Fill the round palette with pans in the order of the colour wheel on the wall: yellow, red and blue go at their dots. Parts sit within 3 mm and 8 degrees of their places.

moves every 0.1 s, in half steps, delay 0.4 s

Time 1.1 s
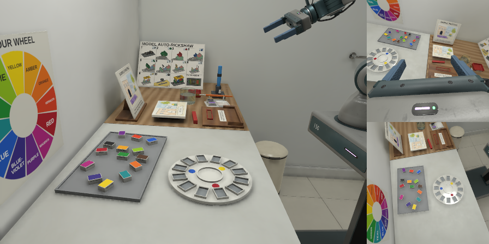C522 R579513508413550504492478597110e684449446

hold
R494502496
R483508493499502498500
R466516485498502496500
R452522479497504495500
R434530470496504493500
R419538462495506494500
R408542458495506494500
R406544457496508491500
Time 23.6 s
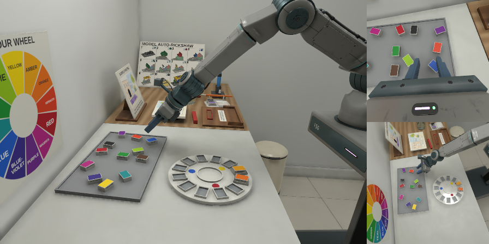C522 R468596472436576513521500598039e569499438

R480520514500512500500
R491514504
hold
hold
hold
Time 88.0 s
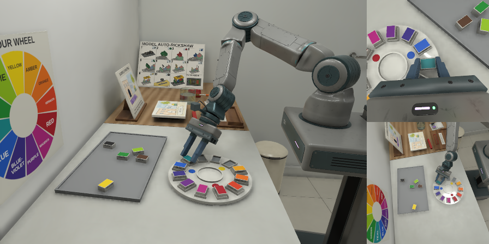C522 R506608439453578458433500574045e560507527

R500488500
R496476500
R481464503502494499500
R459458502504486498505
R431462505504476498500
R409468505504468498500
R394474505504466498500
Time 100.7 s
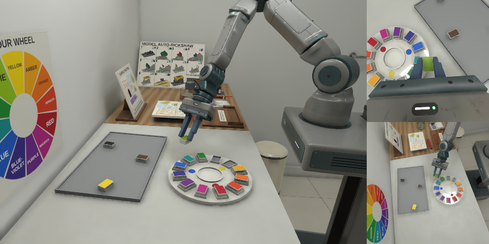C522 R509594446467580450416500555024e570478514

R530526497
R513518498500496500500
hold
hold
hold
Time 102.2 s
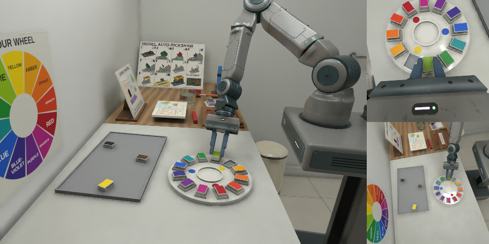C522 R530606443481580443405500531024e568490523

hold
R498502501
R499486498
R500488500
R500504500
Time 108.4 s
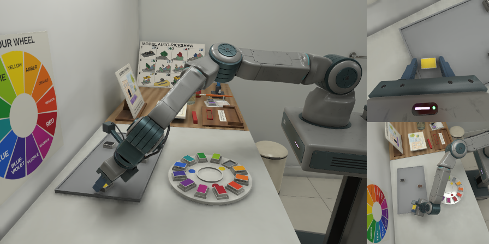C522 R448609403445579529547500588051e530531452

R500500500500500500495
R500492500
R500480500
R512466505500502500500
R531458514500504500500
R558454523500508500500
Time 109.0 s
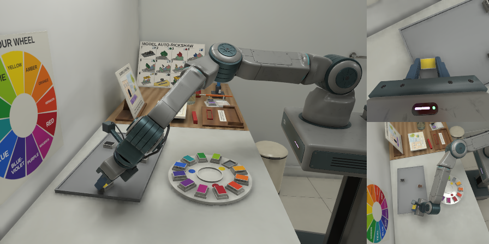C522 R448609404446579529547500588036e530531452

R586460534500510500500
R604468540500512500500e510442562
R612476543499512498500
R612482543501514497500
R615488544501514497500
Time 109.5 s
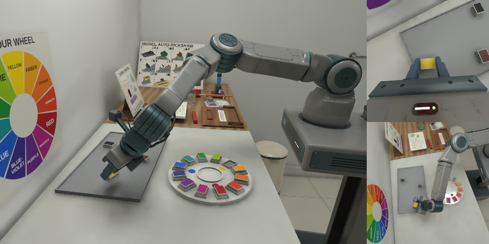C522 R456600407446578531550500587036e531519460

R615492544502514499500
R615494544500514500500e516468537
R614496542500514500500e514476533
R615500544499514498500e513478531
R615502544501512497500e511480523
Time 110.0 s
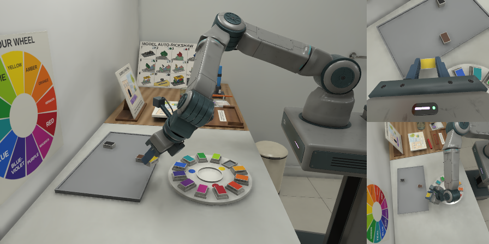C522 R484594418450579536559500581036e535506473

R614504542501512497500e508486516
R614510542502514499500e504492509
R611514541500514500500e502500504
R600520536500512500500e496508497
R581524529499510498500e492516493
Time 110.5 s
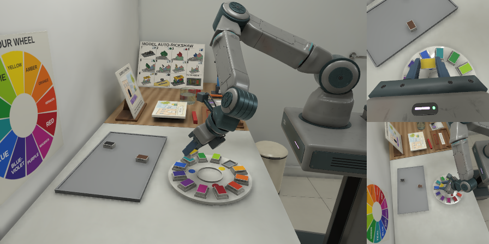C522 R513594429454579541567500574036e538501480

R556526519e490522489
R532524511502504499500
R516518506
hold
hold
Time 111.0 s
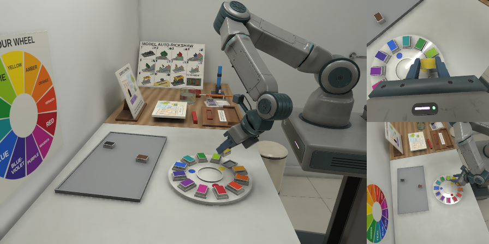C522 R537598438458579545574500567036e537503479

hold
R498510501
R498522501
R498524501
R499520498
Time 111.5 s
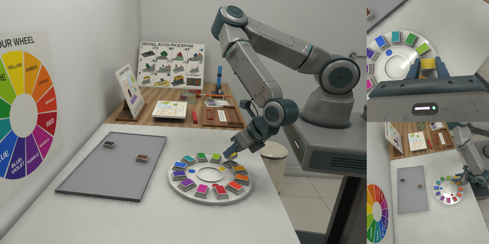C522 R540601439459578546575500567036e536505478

R500516500
R500514500
R500510500
R500508500e495512504
hold
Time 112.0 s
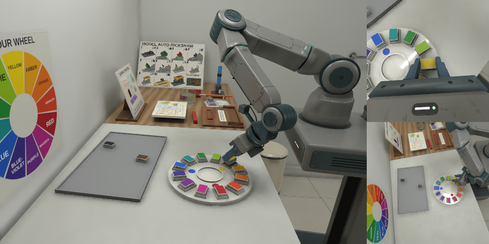C522 R540606439459578547575500566036e534508476

hold
hold
R501500502500500500510
hold
R500500500
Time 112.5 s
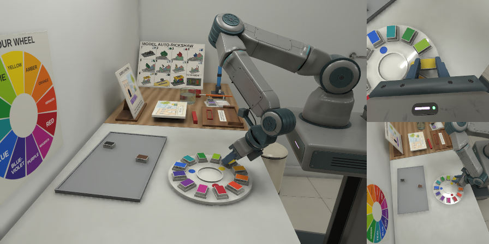C522 R540608439459579546575500567036e534511477

hold
R500494500
R500482500
R502466495
R504452485
R507438468500500500540e514460488
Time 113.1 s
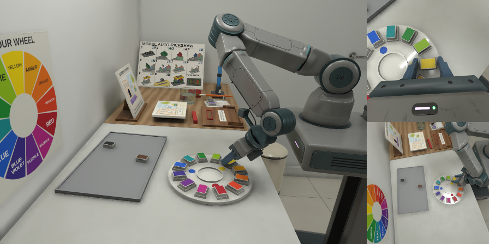C522 R540608439459579546575500567046e534510477

R513428449500500500540e514460473
R517426434500500500540e512462456
R517430425500500500530e521444438
R518436422e528436430
R519438421e537430426
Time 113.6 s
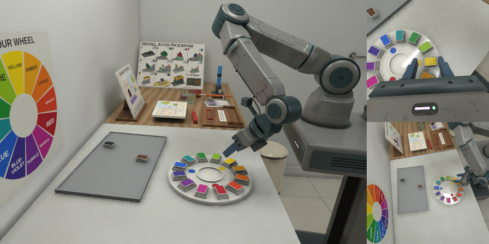C522 R542595433459579546575500567079e537501475

R519444429e539440434
R513454440
R508466458
R506476475e517478480
R503486488e516480488
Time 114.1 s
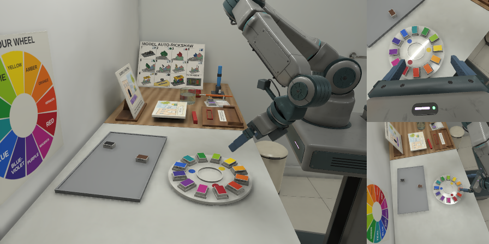C522 R546578414459579546575500567109e545486457

hold
hold
hold
hold
hold
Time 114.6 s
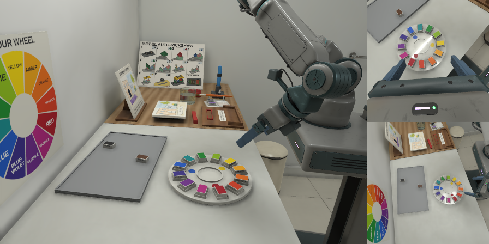C522 R548573407459579546575500567109e549481452

hold
hold
hold
hold
hold
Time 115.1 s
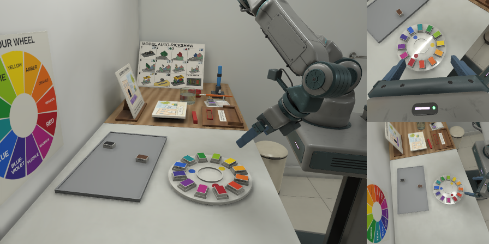C522 R548573408459579546575500567109e549481452

hold
hold
hold
hold
hold
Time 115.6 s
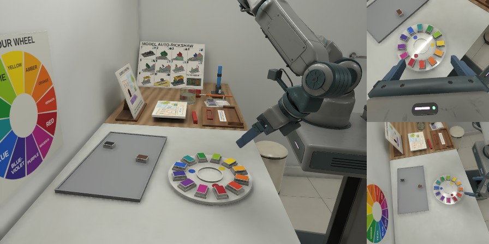C522 R548573408459579546575500567109e549481452

done
